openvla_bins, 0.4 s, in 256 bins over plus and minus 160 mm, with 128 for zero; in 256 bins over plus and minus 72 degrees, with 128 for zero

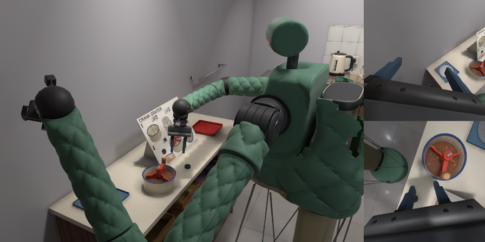R -20 143 1411, -8 99 11, -99 -7 -11, 46. L -400 -1 867, -47 19 86, 88 19 44, 110. Camera 834, 0 -92 -39

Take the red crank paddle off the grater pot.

109 135 103 114 152 139 107 128 128 128 128 128 128 255
